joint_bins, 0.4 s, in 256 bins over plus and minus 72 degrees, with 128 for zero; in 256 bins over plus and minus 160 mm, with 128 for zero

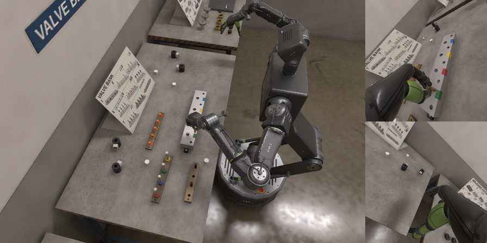R joints 108 105 -78 118 -89 83 -167, 334 -471 219, -1 -1 -100, 100 0 -1, 96, tips 15 -12 123, 23 106 124, 6 106 125, -10 40 66, -21 39 60. L joints 58 79 -50 125 89 -58 -1, 409 246 121, 8 -5 -100, -70 71 -9, 4, tips 15 -36 124, 24 -54 125, 7 -55 125, -10 -43 57, -22 -42 52. Torso joints 349. Base. Camera 282 1034 1212, 15 -59 -80, -97 -24 -1

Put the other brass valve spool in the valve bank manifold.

128 128 128 128 128 128 128 255 128 128 128 128 128 128 128 128 128 128 128 128 128 128 128 136 91 122 132 93 109 168 0 127 126 128 128 128 128 128 128 128 128 128 127 128 128 128 128 128 128 128
